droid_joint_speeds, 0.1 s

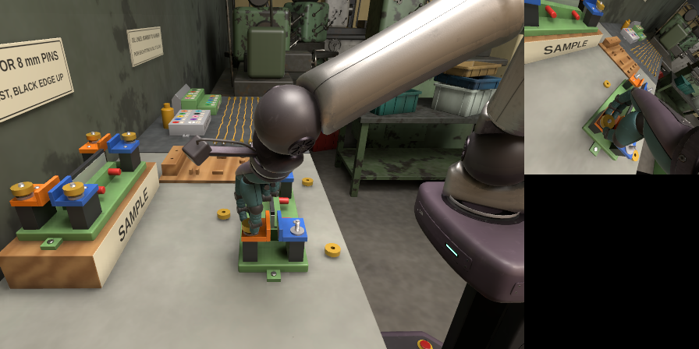R joints -59 34 -48 99 -15 59 100, 508 74 97, 1 0 -100, 24 -97 0, 22, tips 13 28 124, 23 65 125, 6 64 125, -10 43 56, -22 42 51. Torso joints 625. Base. Camera 503 531 408, -3 -90 -44, -100 2 1

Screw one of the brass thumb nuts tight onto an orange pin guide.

[0.55, 0.60, -0.09, -0.89, 0.95, 1.42, 1.22, 0.94, 0.000, 0.000, 0.000, 0.000, 0.000, 0.000, 0.000, 0.000, 0.000, 0.000, 0.000, 0.000, 0.000, 0.000, 0.000, 0.000, 0.000, 0.000, 0.00]
